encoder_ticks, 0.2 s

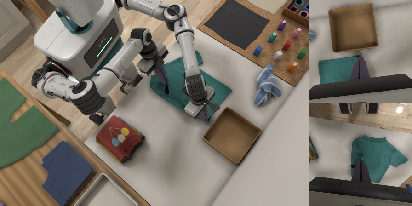R joints 121 3 -100 105 -82 81 -73, 400 42 88, 34 -5 -94, 14 99 0, 2. L joints 97 0 -94 51 -91 81 44, 624 -8 40, 24 -3 -97, -14 -99 0, 3. Torso joints 218. Base. Camera 692 -330 1065, -26 25 -93, 85 52 -10
3420,2083,905,3239,1118,2966,1222,2,3157,2046,974,2628,1010,2971,2546,3,218,0,0,2048

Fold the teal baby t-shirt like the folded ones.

3412,2023,890,3192,1105,2951,1235,0,3155,2058,973,2638,1009,2969,2544,0,218,0,0,2048
